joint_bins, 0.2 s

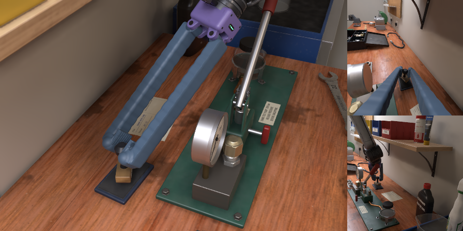R joints 104 48 107 80 49 33, 146 -795 87, 68 -34 -65, -44 -90 0, 25. Torso joints 258. Camera 591 -503 587, -71 -31 -63, -40 92 0

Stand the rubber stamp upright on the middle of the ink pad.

128 129 128 129 128 127 21 128
